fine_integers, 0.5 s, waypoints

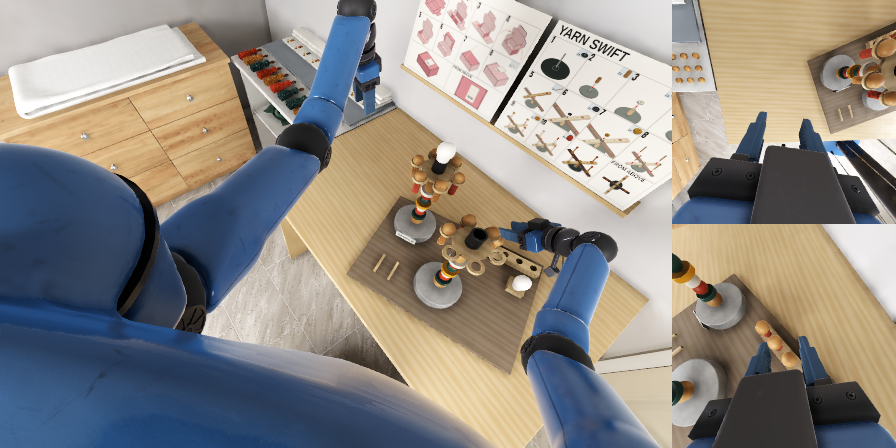R 707 -246 144, 46 54 -71, 76 -65 0, 42. L 749 253 392, 13 -11 -98, -66 -75 0, 48. Base. Camera 93 29 874, 48 23 -85, 43 -90 0
70721,-24634,14365,-23982,-11061,-9905,4172,74878,25323,39168,28707,-10911,2505,4797,0,0,0

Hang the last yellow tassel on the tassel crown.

70710,-24651,9063,-23988,-11044,-9905,4172,74876,25326,39169,28707,-10911,2506,4797,74,19,0
